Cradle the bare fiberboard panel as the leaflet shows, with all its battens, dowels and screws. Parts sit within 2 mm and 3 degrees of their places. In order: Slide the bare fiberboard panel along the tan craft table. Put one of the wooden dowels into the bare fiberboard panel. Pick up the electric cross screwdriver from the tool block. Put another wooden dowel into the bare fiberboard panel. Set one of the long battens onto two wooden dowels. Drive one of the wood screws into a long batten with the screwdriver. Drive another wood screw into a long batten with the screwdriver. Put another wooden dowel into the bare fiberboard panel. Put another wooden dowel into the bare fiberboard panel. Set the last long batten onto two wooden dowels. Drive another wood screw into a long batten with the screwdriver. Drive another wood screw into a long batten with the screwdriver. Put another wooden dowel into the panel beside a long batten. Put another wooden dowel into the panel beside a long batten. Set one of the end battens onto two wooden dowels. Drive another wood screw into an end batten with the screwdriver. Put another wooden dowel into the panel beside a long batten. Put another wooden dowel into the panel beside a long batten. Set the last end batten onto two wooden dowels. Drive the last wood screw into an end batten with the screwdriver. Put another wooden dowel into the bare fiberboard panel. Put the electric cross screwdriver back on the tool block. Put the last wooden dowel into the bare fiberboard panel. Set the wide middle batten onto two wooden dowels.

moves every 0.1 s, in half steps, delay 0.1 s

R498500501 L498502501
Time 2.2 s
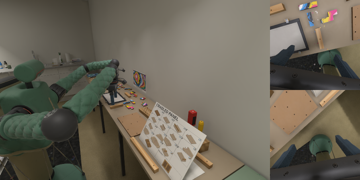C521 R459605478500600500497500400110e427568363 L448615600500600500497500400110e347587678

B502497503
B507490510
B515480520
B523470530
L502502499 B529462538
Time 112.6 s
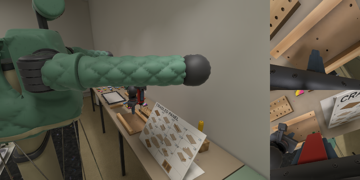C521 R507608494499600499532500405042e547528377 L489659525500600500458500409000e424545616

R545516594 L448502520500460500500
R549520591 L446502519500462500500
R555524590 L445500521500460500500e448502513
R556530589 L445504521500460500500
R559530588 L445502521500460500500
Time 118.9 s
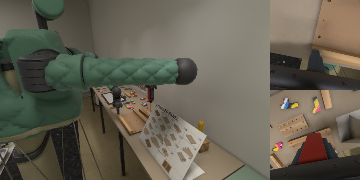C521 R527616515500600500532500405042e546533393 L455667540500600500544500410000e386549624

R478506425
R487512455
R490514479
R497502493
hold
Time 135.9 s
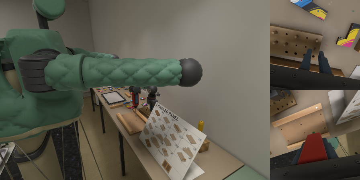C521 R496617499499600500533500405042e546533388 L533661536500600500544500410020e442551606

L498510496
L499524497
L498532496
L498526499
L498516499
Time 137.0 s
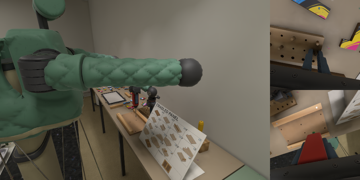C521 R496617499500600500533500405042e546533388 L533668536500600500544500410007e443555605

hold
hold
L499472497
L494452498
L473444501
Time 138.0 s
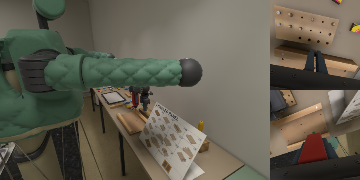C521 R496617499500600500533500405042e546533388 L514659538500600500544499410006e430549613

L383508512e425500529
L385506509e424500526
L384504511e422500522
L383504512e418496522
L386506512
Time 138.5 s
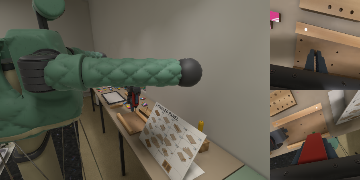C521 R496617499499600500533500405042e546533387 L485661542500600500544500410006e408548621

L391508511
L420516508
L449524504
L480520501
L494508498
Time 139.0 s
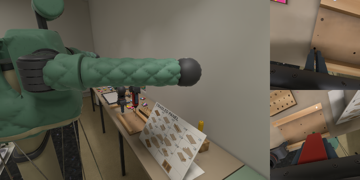C521 R496617499500600500533500405042e546533387 L464666544500600500544500410006e390548624

hold
hold
L498508496
L498518496
L499518497
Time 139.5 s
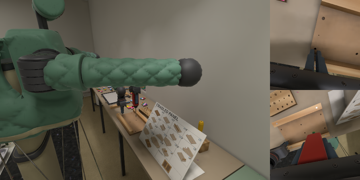C521 R496617499500600500533500405042e546533387 L464668544500600499544500410006e390549624

L498510499
L498506496e518498498
L498504496e519500496
L499500497e511502498
hold
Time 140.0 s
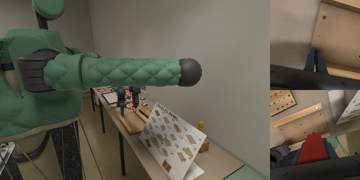C521 R496617499499600500533500405042e546533387 L464671544500600500545500410006e392549623

hold
hold
L499504497
L499510497
L498512499
L498514499
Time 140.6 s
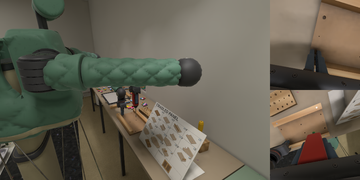C521 R496617499500600500533500405042e546533387 L464671544500600500544500410006e392550623

hold
hold
L498502499
L498498499500500500514
L498496499
hold
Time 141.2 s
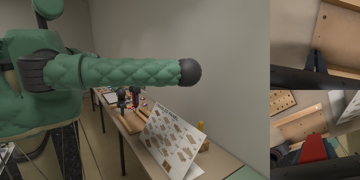C521 R496618499499600499533500405042e546533387 L464672544500600499544500410006e392551623

hold
hold
L498496496
L498492496
L499474497
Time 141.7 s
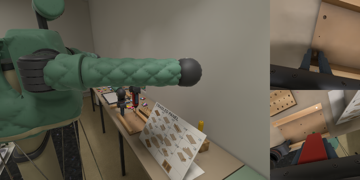C521 R496617499500600500533500405042e546533387 L464672544500600499544500410021e392550623

L504454498
L529452503
L560462512e542486495
L591476516e566488492
L607482517
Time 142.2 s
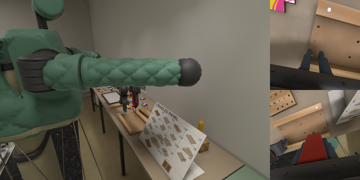C521 R496617499500600500533500405042e546533387 L473663546500600500544500410021e393547624

L612484520
L612484520
L612484520e579500479
L612484520e585498475
L612482520e584500472
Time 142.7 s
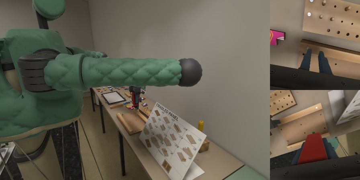C521 R496617499500600499533500405042e546533387 L502660552500600499544499410021e410546620

L603486519e578506471
L578500514
L548514508
L519516503
hold
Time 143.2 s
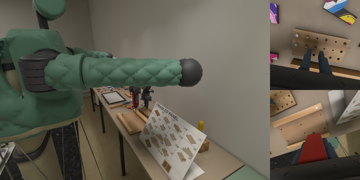C521 R497617499499600500533500405042e546533388 L522661556499600499544500410021e425547615

hold
hold
L498512496
L499526494
L498532496
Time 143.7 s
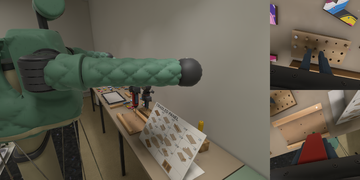C521 R496617499500600500533500405042e546533387 L522663556500600499544500410021e426548615

L499526497503500499500
L498514499
hold
hold
L498496496500500500480
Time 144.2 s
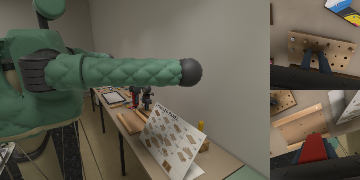C521 R496617499500600500533500405042e546533388 L522668556500600501544500410021e428551613

hold
hold
hold
hold
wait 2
L498474499
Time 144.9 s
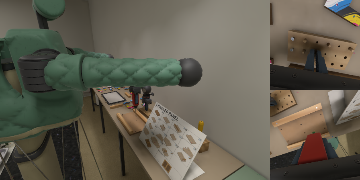C521 R496617499500600500533500405042e546533388 L522668556500600500544500410006e428551613

L495452497e499480504
L478444490e489476509
L455456481e481484511
L427476472e469494513
L410492468e458504515
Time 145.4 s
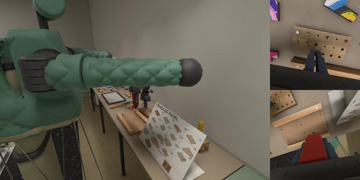C521 R496617499499600500533500405042e546533388 L518659554500600500544500410006e423546616

L398504476e450504517
L397510491
L402514509
L409520520
L436524519
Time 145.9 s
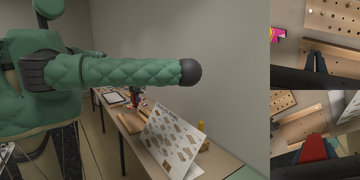C521 R496617499500600500533500405042e546533388 L494660551500600500544500410006e407546621

L463528511
L486520503
hold
hold
hold
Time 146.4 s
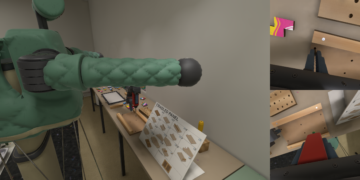C521 R497617499499600500533500405042e546533387 L485666554500600500544500410006e400547622

L497508498e515506496
L497520498e521508495
L498520499
L499510497
L499504497
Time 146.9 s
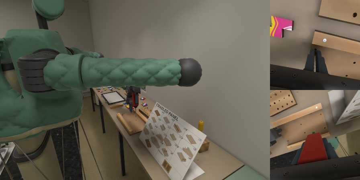C521 R496617499500600500533500406042e546533387 L485669554500600500544500410006e401548622

L498504496
hold
hold
hold
L499502497
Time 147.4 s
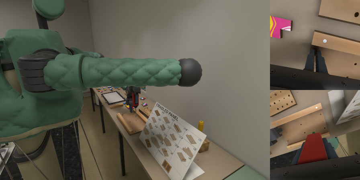C521 R496617499500600500533500405042e546533387 L485671554500600500544500410006e402549622

L499508497
L499514497
L499514497
L499512497
hold
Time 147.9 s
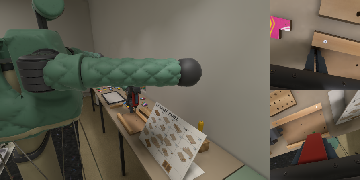C521 R496617499500600500533500406042e546533387 L485672554500600501544501410007e402550622

L499502497
L499496497498500499514
hold
hold
hold
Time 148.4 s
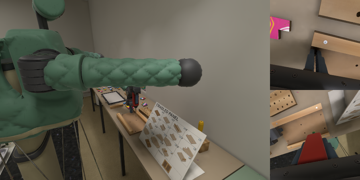C521 R497617499499600499533500405042e546533387 L485672554500600500544500410006e402550622

L498494496
hold
hold
hold
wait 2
L498492499
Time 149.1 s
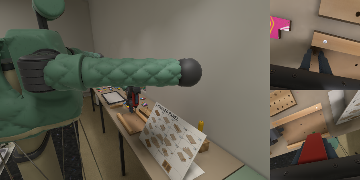C521 R496617499500600500533500405042e546533387 L485672554500600500544500410021e402550622

L498474499
L494454501502500501530
L474454514
L450468531e448476513
L427484550e422476515
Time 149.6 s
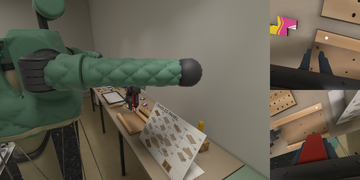C521 R497617499499600500533500406042e546533387 L482665556500600500545501410033e398547623

L418492560e409478513
L411498563e404478510
L409498564500500500500
L411496563
L411496563
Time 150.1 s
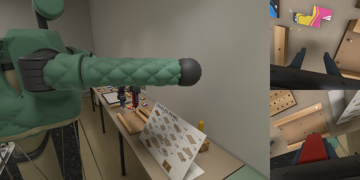C521 R496617499500600500533500405042e546533387 L460664572500600500544500410051e372540626

L415496561
L416498559
L430498549
L450496534
L474496516
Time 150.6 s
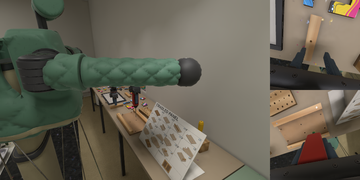C521 R496617499500600500533500405042e546533387 L441664586500600500544500410051e347534623

hold
L499498497
hold
L500500500
L508514506
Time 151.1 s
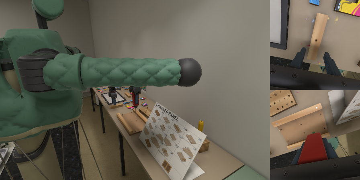C521 R497617499499600500533500405042e546533387 L439664588500600500544500410051e343533622

L515532510
L513542509
L508540506
L503522499
hold
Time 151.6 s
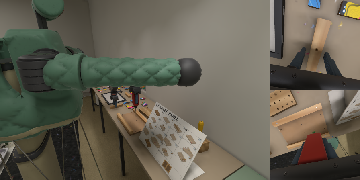C521 R497617499499600499533500406042e546533387 L442673590500600500544500410051e350536624

hold
hold
L499498497500500500460
L499498497500500500460
L499498497500500500460
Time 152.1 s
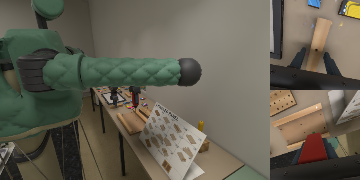C521 R496617499500600500533500405042e546533387 L441673590500600500544500410050e350536624

L498496499500500500460
hold
hold
L498492496
L498474496
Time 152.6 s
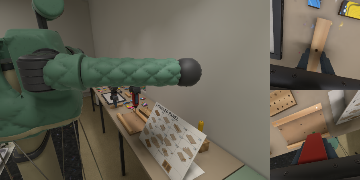C521 R496617499500600500533500405042e546533387 L441673590500600500544500410029e350536624

L501452496
L510440482
L523442462
L543458437
L555478419e582514514
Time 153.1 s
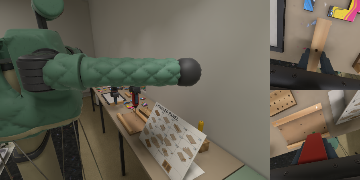C521 R496617499500600500533500405042e546533387 L445662585500600500544500410029e347534623

L563486407500502500500
L563486410
L559488409
L558488407e614524500
L556486410e613524494
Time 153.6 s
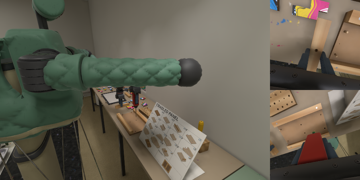C521 R497617499499600499533500405042e546533387 L461659563500600500544500410029e369539626

L556488414e609520492
L540504438
L523518462
L508516484
hold
